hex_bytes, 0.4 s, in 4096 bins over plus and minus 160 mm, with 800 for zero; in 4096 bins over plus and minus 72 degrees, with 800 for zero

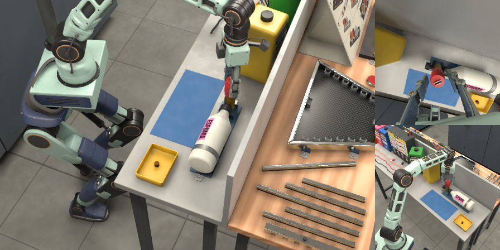R 125 1130 992, -1 100 -1, 17 -1 -99, 56. Base. Camera 1278, -1 80 60, 100 1 0

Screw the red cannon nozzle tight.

7A27CA5367DE833801976800800800
